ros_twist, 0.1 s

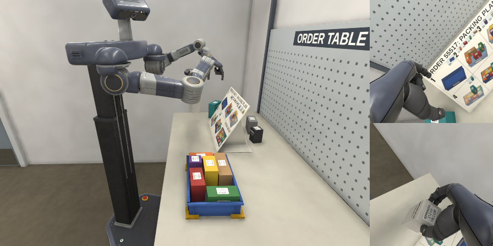R 314 247 1085, -1 1 -100, -59 80 1, 47, tips 15 14 124, 24 76 125, 7 77 125, -10 43 55, -22 42 50. L 425 414 1171, 0 0 -100, -100 5 0, 51, tips 15 -1 124, 15 -92 126, 6 -44 74, -10 -40 66, -21 -40 59. Base. Camera 529 -911 1421, -22 89 -40, 97 23 -2

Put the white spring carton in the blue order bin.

right_twist: {linear: {x: 0.000, y: 0.000, z: 0.000}, angular: {x: 0.00, y: 0.00, z: 0.00}}
right_gripper: {position: 0.032}
right_thumb: {thumb_x: 0.000, thumb_y: 0.000, thumb_z: 0.000}
right_index: {index_x: 0.000, index_y: 0.000, index_z: 0.000}
right_middle: {middle_x: 0.000, middle_y: 0.000, middle_z: 0.000}
right_ring: {ring_x: 0.000, ring_y: 0.000, ring_z: 0.000}
right_little: {little_x: 0.000, little_y: 0.000, little_z: 0.000}
left_twist: {linear: {x: 0.000, y: 0.000, z: 0.000}, angular: {x: 0.00, y: 0.00, z: 0.00}}
left_gripper: {position: 0.051}
left_thumb: {thumb_x: 0.000, thumb_y: 0.000, thumb_z: 0.000}
left_index: {index_x: 0.000, index_y: 0.000, index_z: 0.000}
left_middle: {middle_x: 0.000, middle_y: 0.000, middle_z: 0.000}
left_ring: {ring_x: 0.000, ring_y: 0.000, ring_z: 0.000}
left_little: {little_x: 0.000, little_y: 0.000, little_z: 0.000}
cmd_vel: {linear: {x: 0.058, y: -0.192}, angular: {z: -0.32}}
